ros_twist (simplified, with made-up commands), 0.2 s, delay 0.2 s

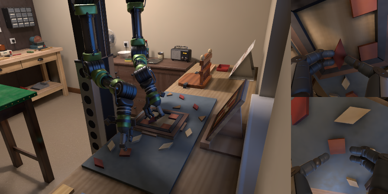R 398 -436 45, 0 0 -100, -39 92 0, 45, tips 0 -31 130, 12 30 131, -12 30 131. L 402 -189 51, 0 0 -100, 93 -36 0, 21, tips 0 19 129, 12 -19 131, -12 -18 130. Base. Camera 841 -1023 581, -46 80 -39, 87 48 -5

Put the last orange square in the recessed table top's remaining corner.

right_twist: {linear: {x: 0.000, y: -0.004, z: -0.003}, angular: {x: 0.00, y: 0.00, z: 0.00}}
right_gripper: {position: 0.045}
right_thumb: {thumb_x: 0.000, thumb_y: 0.000, thumb_z: 0.000}
right_index: {index_x: 0.000, index_y: 0.000, index_z: 0.000}
right_middle: {middle_x: 0.000, middle_y: 0.000, middle_z: 0.000}
left_twist: {linear: {x: 0.000, y: 0.000, z: 0.000}, angular: {x: 0.00, y: 0.00, z: 0.00}}
left_gripper: {position: 0.006}
left_thumb: {thumb_x: 0.000, thumb_y: 0.000, thumb_z: 0.000}
left_index: {index_x: 0.000, index_y: 0.000, index_z: 0.000}
left_middle: {middle_x: 0.000, middle_y: 0.000, middle_z: 0.000}
cmd_vel: {linear: {x: 0.000, y: 0.000}, angular: {z: 0.00}}
